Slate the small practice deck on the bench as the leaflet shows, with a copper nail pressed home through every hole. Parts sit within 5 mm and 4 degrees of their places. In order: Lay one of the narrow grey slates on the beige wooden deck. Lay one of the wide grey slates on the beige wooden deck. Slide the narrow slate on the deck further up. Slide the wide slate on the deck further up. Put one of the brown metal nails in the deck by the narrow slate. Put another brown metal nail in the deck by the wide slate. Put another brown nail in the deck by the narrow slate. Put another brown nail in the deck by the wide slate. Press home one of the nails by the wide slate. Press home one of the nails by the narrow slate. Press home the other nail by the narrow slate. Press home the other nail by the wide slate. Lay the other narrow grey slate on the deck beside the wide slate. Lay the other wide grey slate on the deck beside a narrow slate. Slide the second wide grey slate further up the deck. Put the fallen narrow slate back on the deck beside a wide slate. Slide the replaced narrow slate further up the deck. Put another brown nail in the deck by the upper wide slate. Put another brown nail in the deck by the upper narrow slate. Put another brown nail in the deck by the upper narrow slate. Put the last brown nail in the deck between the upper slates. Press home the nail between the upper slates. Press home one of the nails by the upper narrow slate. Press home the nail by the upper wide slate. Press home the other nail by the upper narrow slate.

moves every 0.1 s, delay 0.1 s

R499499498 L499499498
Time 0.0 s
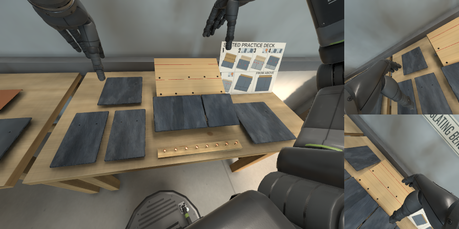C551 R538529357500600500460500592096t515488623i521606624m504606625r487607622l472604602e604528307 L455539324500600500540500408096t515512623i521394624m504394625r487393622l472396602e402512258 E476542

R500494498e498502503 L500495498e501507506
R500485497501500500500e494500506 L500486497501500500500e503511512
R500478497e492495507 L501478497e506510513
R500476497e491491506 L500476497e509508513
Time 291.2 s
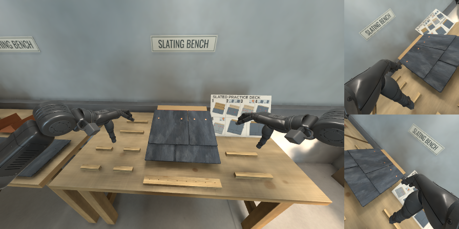C532 R577577339487594532465465587096t515488623i521601626m504606625r487607622l473603603e636558240 L447577346517594530456534417096t515512623i521397625m504394625r488393622l472395602e376581269 E503528

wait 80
Ri500503499
hold
hold
hold
hold
hold
hold
hold
hold
hold
hold
hold
hold
hold
hold
hold
hold
hold
hold
hold
hold
hold
hold
hold
hold
hold
hold
hold
hold
hold
hold
hold
hold
hold
hold
hold
hold
hold
hold
hold
hold
hold
hold
hold
hold
hold
hold
hold
hold
hold
hold
hold
hold
hold
hold
hold
hold
hold
hold
hold
hold
hold
hold
hold
hold
hold
hold
hold
hold
hold
hold
hold
hold
hold
hold
done
